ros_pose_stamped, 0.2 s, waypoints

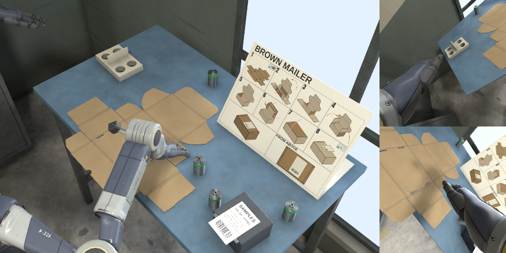R 508 -286 904, -23 -9 -97, 91 33 -25, 28, tips 56 104 74, 26 141 101, 5 153 102, -18 145 97, -40 123 85. L 462 384 1014, -1 0 -100, -100 1 1, 28, tips 55 -104 75, 26 -140 102, 4 -153 102, -18 -145 97, -39 -122 87. Base. Camera 117 -858 1864, 45 50 -75, 74 -67 0
right_pose: {position: {x: 0.5084, y: -0.2858, z: 0.9039}, orientation: {x: -0.568, y: -0.813, z: 0.102, w: 0.070}}
right_gripper: {position: 0.0283}
right_thumb: {thumb_x: 0.0555, thumb_y: 0.1037, thumb_z: 0.0744}
right_index: {index_x: 0.0263, index_y: 0.1407, index_z: 0.1005}
right_middle: {middle_x: 0.0048, middle_y: 0.1533, middle_z: 0.1017}
right_ring: {ring_x: -0.0176, ring_y: 0.1452, ring_z: 0.0972}
right_little: {little_x: -0.0402, little_y: 0.1232, little_z: 0.0848}
left_pose: {position: {x: 0.4620, y: 0.3843, z: 1.0144}, orientation: {x: 0.702, y: -0.712, z: -0.003, w: 0.005}}
left_gripper: {position: 0.0276}
left_thumb: {thumb_x: 0.0551, thumb_y: -0.1037, thumb_z: 0.0747}
left_index: {index_x: 0.0262, index_y: -0.1398, index_z: 0.1015}
left_middle: {middle_x: 0.0038, middle_y: -0.1530, middle_z: 0.1016}
left_ring: {ring_x: -0.0176, ring_y: -0.1450, ring_z: 0.0973}
left_little: {little_x: -0.0392, little_y: -0.1218, little_z: 0.0869}
base: {forward: 0.0000, left: 0.0000, turn_left: 0.000}

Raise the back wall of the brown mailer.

right_pose: {position: {x: 0.5072, y: -0.2864, z: 0.8924}, orientation: {x: -0.568, y: -0.813, z: 0.102, w: 0.070}}
right_gripper: {position: 0.0285}
right_thumb: {thumb_x: 0.0556, thumb_y: 0.1036, thumb_z: 0.0744}
right_index: {index_x: 0.0261, index_y: 0.1424, index_z: 0.0980}
right_middle: {middle_x: 0.0048, middle_y: 0.1534, middle_z: 0.1015}
right_little: {little_x: -0.0403, little_y: 0.1232, little_z: 0.0848}
left_pose: {position: {x: 0.4715, y: 0.3334, z: 0.9847}, orientation: {x: 0.686, y: -0.727, z: -0.016, w: 0.015}}
left_gripper: {position: 0.0277}
left_thumb: {thumb_x: 0.0556, thumb_y: -0.1038, thumb_z: 0.0739}
left_index: {index_x: 0.0271, index_y: -0.1425, index_z: 0.0980}
left_middle: {middle_x: 0.0038, middle_y: -0.1530, middle_z: 0.1015}
left_ring: {ring_x: -0.0177, ring_y: -0.1451, ring_z: 0.0973}
left_little: {little_x: -0.0395, little_y: -0.1235, little_z: 0.0847}
base: {forward: 0.0000, left: 0.0002, turn_left: 0.001}
